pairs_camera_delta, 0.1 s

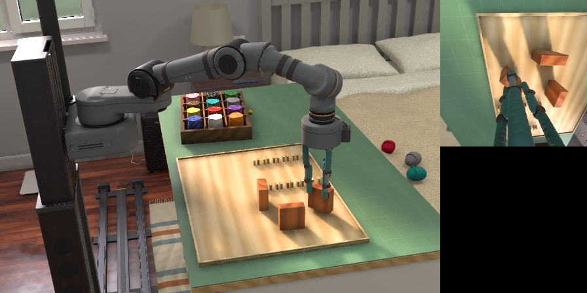R 262 110 1527, 5 89 45, -64 37 -67, 37. Base. Camera 861, -5 -90 -44

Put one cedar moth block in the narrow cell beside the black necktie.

position x=-7 y=-30 z=+2 rotation rx=-0.1 ry=-0.9 rz=-0.4 grip=-7 | base forward=+0 left=+0 turn_left=+0.0
